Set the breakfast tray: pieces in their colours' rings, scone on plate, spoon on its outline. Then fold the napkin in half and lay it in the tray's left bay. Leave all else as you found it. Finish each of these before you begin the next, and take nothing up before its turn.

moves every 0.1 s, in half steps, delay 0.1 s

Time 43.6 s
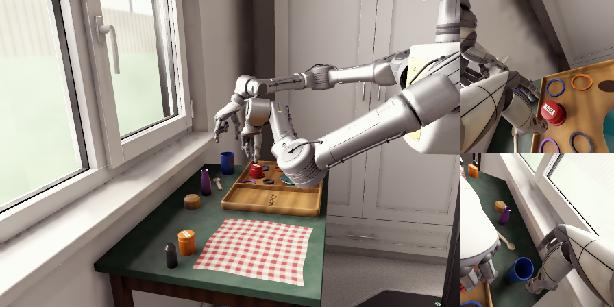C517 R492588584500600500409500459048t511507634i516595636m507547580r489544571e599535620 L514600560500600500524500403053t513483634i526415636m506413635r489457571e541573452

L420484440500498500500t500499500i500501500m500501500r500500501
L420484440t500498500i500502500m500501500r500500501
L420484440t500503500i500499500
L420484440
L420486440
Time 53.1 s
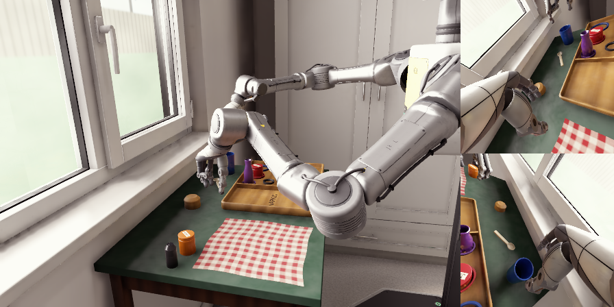C517 R492588584500600500409500459048t511507634i516595636m507547580r489544571e599535621 L481598474500600500562500422056t513485634i526413635m507413635r489457571e549575387

L459514400500478500500
L459514400500478502500
L459516402498480502500
L463514409498482500500
L470516426498484500500
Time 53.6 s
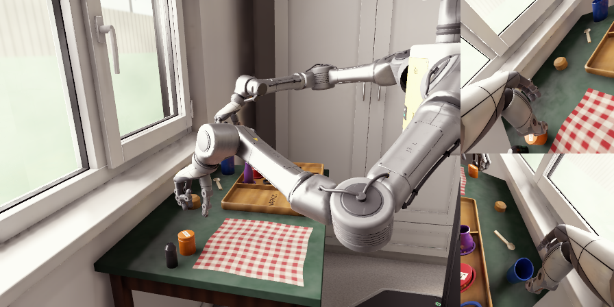C517 R492588584500600500409500459048t511507634i516595636m507547580r489544571e599535621 L469603447500600500577500436056t513485634i526413635m507413635r489457571e555573376

L480522449498488500500
L491520473
L498508490500498502500
hold
hold
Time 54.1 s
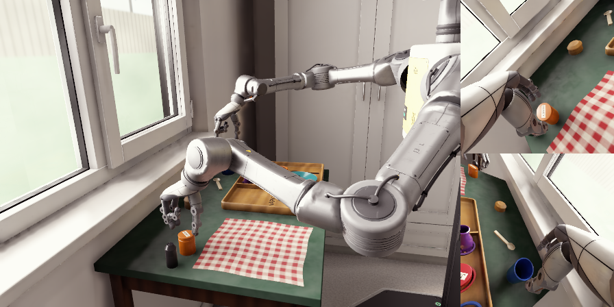C517 R492588584500600500409500459048t511507634i516595636m507547580r489544571e599535621 L465607438500600500581500442056t513485634i526413635m507413635r489457571e557573374

L502498502
hold
L502498502
L503498504
hold
hold
